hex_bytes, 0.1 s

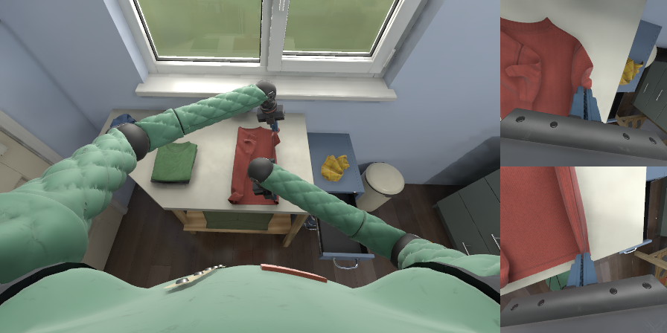R 94 803 362, 29 96 -1, 96 -29 -3, 2. L 113 738 669, 28 96 -1, 95 -28 -13, 3. Base. Head 0 57. Camera 1637, 0 85 53, 100 0 0

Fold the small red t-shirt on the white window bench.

8047D27F17957FB7FCFFF7FA7957DE79C8057BEFE9800800800800800
